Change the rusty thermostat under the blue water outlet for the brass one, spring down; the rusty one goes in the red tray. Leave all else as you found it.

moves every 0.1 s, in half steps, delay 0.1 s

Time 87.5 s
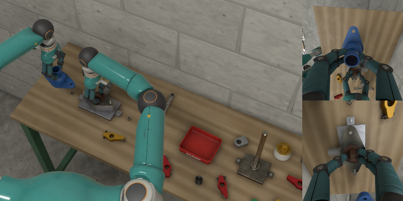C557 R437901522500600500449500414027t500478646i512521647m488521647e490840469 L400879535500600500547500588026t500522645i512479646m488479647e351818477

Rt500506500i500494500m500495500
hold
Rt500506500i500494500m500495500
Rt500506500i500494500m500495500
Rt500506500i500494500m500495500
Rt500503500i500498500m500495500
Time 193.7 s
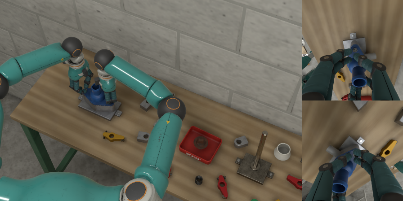C557 R449898517497600502540503408003t500489646i512510647m488509645e506846466 L424893525503600498565499576003t500510645i512491646m488491646e365825479

R504518500498562501500e504504500
R507518501496606502500m500502502e509508496
R509516501497618503500m500503503e506510499
R508516499496620502500m500504504e507510497
R507514497494620502500m500505504e507510497
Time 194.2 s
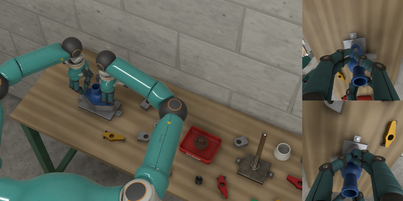C557 R450898516497600502457500410002t500489646i512510647m488507644e507847465 L424894525503600498565499576003t500510645i512491646m488491646e365825480

R507512497494618502500m500505505e507508497
R507508497496600502500m500506505
R504496498499520498500
R498486501501438497500m500505503
R483478492503396497500
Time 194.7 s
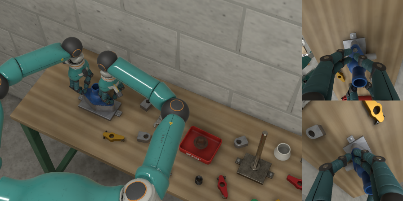C557 R451897516497600502426499433005t500489646i512510647m488511649e508847465 L424894525503600498565500576003t500510645i512491646m488491646e365825480

R475472482503394497500m500503500
R483480486504432498500m500499498
Rm500497497
R500502500m500497498
hold
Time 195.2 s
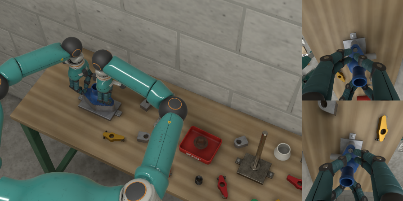C557 R448894514497600502468501405004t500489646i512510647m488510647e507845465 L424894525503600498565500576003t500510645i512491646m488491646e365825480

hold
hold
R510512513499482498500 L500500500
R516524523499468498500e498502501
R512530517500476500500
R505526507500494500500
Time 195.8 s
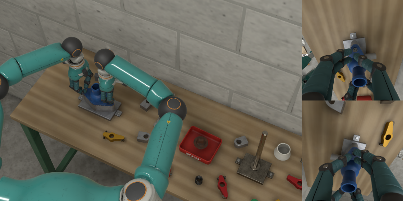C557 R450898517497600501483501401004t500489646i512510647m488510646e507846466 L424894525503600498565500576003t500510645i512491646m488491646e365825480

R502518499500516500500
R503518501500534500500
R505516502498542501500
R504514500497540499500m500503503
R504500498499526498500
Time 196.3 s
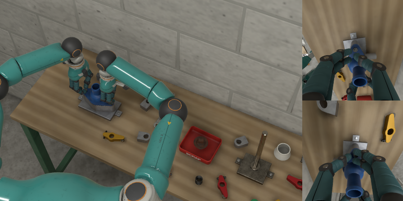C557 R450899517497600502458500409002t500489646i512510646m488506644e507847465 L424894525503600498565500576003t500510645i512491646m488491646e365825480

R501486497499508498500i500499500m500505504
R491476489500486500500m500506503
R480472478502470499500
R484480483502476499500m500500499
hold
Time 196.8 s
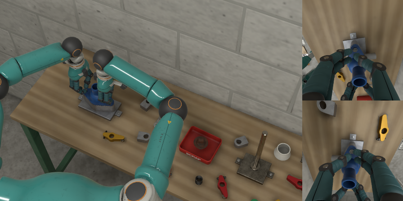C557 R448893513497600502468501405004t500489646i512509646m488511648e507845466 L424893525503600498565499576003t500510645i512491646m488491646e365825480

Rm500498499
hold
hold
hold
R506514515501454497500
R513526525503406497500e494504501
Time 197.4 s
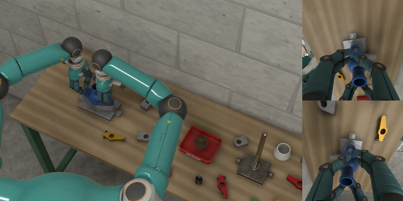C557 R448894514497600502473501404004t500489646i512509646m488509647e506845466 L424893525503600498565500576003t500510645i512491646m488491646e365825480

R505528517504388498500e494506502
R498524505504402498500e498508501
R499520498502478499500e502510499
R504518500498562501500m500502501e504510498
R507516501496606502500m500503502e504510498
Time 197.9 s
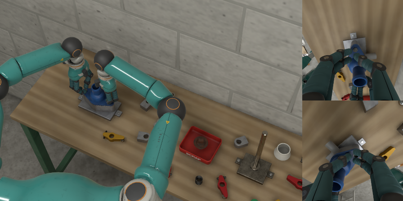C557 R449898517497600502530503405002t500489646i512509646m488507645e506846466 L424893525503600498565499576003t500510645i512491646m488491646e365825479

R509516501494618502500m500504503e506510498
R508514499494620502500m500505504e507510497
R509512496494620502500m500507504e509510496
R506508493496616502500i500502501m500508504e509508496
R506504493496600502500m500508504e506504499
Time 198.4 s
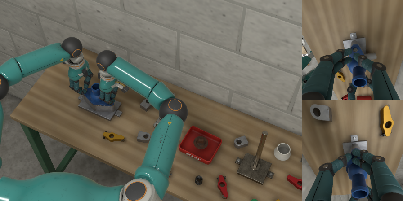C557 R451899516496600502430499428001t500489646i512507645m488507645e508847465 L424894525503600498565500576003t500510645i512491646m488491646e365825480

R501494497497522499500i500505502m500507504
R499486503501438497500i500505502m500507503
R495488504503396497500i500502501
R493494505505386496500i500499500m500502500
R491498504506382498500m500497499
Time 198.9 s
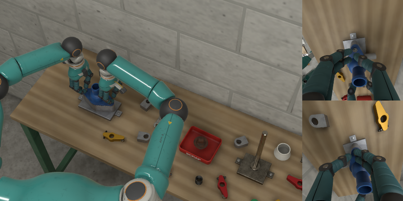C557 R451897516497600501450500413007t500489646i512511647m488514649e507846466 L424893525503600498565499576003t500510645i512491646m488491646e365825480

R490502502504382498500m500495498e494492502
R492510501504384498500
R494516501504404498500
R500518500502482499500
R504520500498564501500
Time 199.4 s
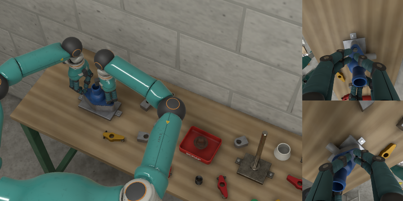C557 R449898517497600502541503409003t500489646i512509647m488509646e506846466 L424893525503600498565499576003t500510645i512491646m488491646e365825480

R509518501496606502500
R509516501494618502500e507506497
R508516499494620502500m500503503e507504497
R507514497496620502500m500504503e507508497
R508510494496618502500m500506503e509508496
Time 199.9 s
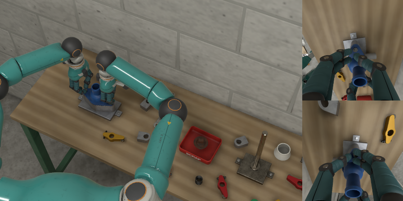C557 R450899516497600502448500415001t500489646i512508646m488506645e507847465 L424894525503600498565499576003t500510645i512491646m488491646e365825480

R506502493496600502500i500503501
R504494498497520499500
R498486501501436497500i500504501m500504502
R486474493504396498500i500502501
R478472483504394498500i500500501
